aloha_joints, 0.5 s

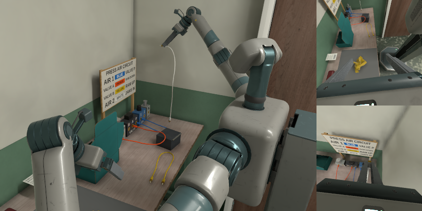R joints 109 50 -54 45 -107 94 -17, 761 -607 1374, 64 11 -76, 17 -99 0, 12. L joints 9 73 35 125 126 -101 153, 367 386 1186, 16 -62 -77, -97 -26 0, 128. Torso joints 729. Base. Camera -88 813 1649, 48 -78 -39, -84 -54 5
[0.155, 1.269, 0.609, 2.178, 2.203, -1.771, 2.667, 1.00, 1.895, 0.869, -0.946, 0.792, -1.866, 1.645, -0.289, 0.10, 0.729, 0.000, 0.000, 0.000]

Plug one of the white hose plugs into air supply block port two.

[0.155, 1.269, 0.609, 2.178, 2.203, -1.772, 2.667, 1.00, 1.895, 0.869, -0.947, 0.791, -1.867, 1.646, -0.289, 0.00, 0.729, 0.000, 0.000, 0.000]
